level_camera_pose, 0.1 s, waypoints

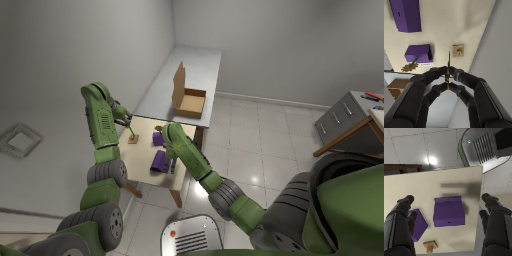R -97 725 336, -9 100 2, -27 0 -96, 126, tips 18 -74 147, 18 74 146, -18 74 147, -18 -74 147. L -356 597 492, 2 96 26, -99 -1 11, 0, tips 18 6 146, 18 -7 146, -18 -5 146, -18 8 146. Base. Camera 853, 0 80 60, 100 0 0
R476681334491600502473500404126t500500500i500500500m500500500r500500500 L411649373502596526401499511000t500500500i500500500m500500500r500500500 B500500500

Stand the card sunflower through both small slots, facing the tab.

Rm500499500 L429646357503597526401499515001t500489495i500516492m500516492r500485493
